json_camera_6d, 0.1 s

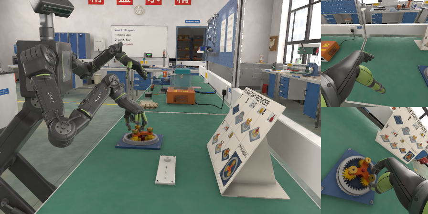R -110 91 1168, -1 98 21, 98 5 -19, 34, tips 14 22 124, 24 72 125, 6 71 125, -10 41 62, -22 40 57. L -143 -179 1596, 17 93 -34, -95 5 -32, 96, tips 15 12 123, 21 -106 124, 4 -106 125, -13 -107 122, -28 -104 102. Base. Camera 399, 2 -98 -20
{"right": {"position": [-0.110, 0.091, 1.168], "rotation": [0.196, -0.202, 0.960, 0.981, 0.052, -0.189], "gripper": 0.034, "thumb": [0.014, 0.022, 0.124], "index": [0.024, 0.072, 0.125], "middle": [0.006, 0.071, 0.125], "ring": [-0.010, 0.041, 0.062], "little": [-0.022, 0.040, 0.057]}, "left": {"position": [-0.143, -0.179, 1.596], "rotation": [0.277, -0.374, -0.885, -0.947, 0.052, -0.318], "gripper": 0.096, "thumb": [0.015, 0.012, 0.123], "index": [0.021, -0.106, 0.124], "middle": [0.004, -0.106, 0.125], "ring": [-0.013, -0.107, 0.122], "little": [-0.028, -0.104, 0.102]}, "base": [0.000, 0.000, 0.000]}

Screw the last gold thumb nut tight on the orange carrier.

{"right": {"position": [-0.109, 0.073, 1.172], "rotation": [0.144, -0.204, 0.968, 0.990, 0.042, -0.138], "gripper": 0.035, "thumb": [0.014, 0.022, 0.124], "index": [0.023, 0.072, 0.125], "middle": [0.006, 0.072, 0.125], "ring": [-0.010, 0.041, 0.064], "little": [-0.022, 0.040, 0.058]}, "left": {"position": [-0.143, -0.179, 1.596], "rotation": [0.277, -0.373, -0.886, -0.947, 0.053, -0.318], "gripper": 0.096, "thumb": [0.015, 0.012, 0.123], "index": [0.021, -0.106, 0.124], "middle": [0.004, -0.106, 0.125], "ring": [-0.013, -0.107, 0.122], "little": [-0.028, -0.104, 0.102]}, "base": [0.000, 0.000, 0.000]}
